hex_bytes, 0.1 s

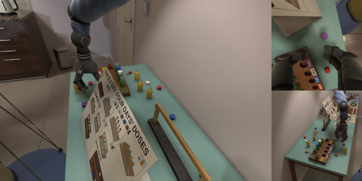R -218 451 566, 0 100 0, -99 0 10, 44, tips 0 -34 176, 15 32 178, -15 33 178. Camera 543, 4 62 78, 100 -6 0

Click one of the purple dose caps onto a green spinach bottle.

88885A86E800800800B63800800800800800800800800800
